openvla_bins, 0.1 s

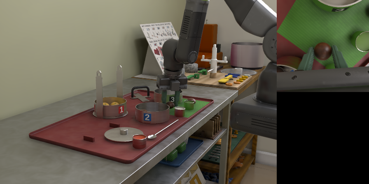R 125 50 1338, -4 92 40, 97 -5 22, 38. Base. Camera 406, 0 -97 -24

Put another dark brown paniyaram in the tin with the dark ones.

127 123 126 129 136 130 89 128 128 128
